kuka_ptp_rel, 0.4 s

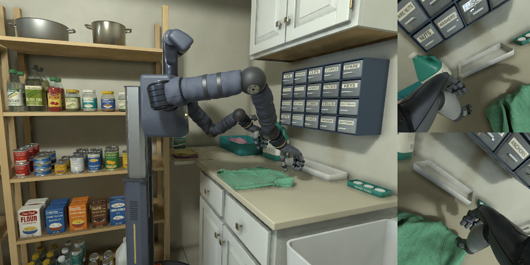R joints 102 10 -136 87 41 -31 101, 623 4 978, 10 8 -99, 94 33 12, 29, tips 15 25 124, 21 69 125, 4 69 125, -13 69 122, -27 71 109. L joints 36 38 -44 124 11 -103 80, 523 207 1041, 19 -6 -98, -84 -52 -13, 28, tips 15 -25 124, 21 -68 125, 4 -69 125, -12 -69 121, -28 -71 109. Torso joints 807. Base. Camera 288 -1078 1286, -9 99 -13, 100 10 1

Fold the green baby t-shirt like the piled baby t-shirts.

R: PTP_REL {A1 -3.96, A2 -0.25, A3 5.28, A4 -3.53, A5 8.80, A6 -6.18, A7 -5.84}
R: GRIP(29.2)
L: PTP_REL {A1 -0.44, A2 0.69, A3 0.65, A4 0.65, A5 0.34, A6 0.59, A7 0.27}
L: GRIP(28.2)
SET_torso({t1 -1.8})
